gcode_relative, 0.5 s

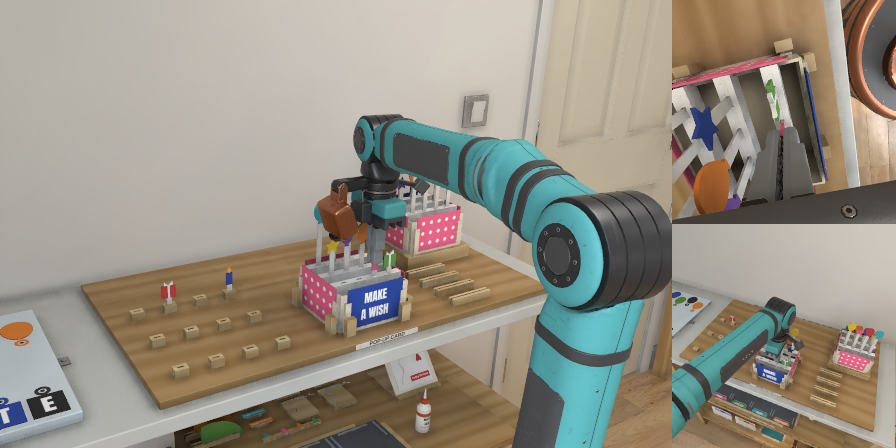R 471 -275 139, 0 0 -100, -92 40 0, 2. Base. Camera -136 785 654, 51 -78 -35, -83 -56 4

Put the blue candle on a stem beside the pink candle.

G91 G1 X0.2 Y-0.5 Z0.4 A0.0 B0.0 C0.0 S16.0
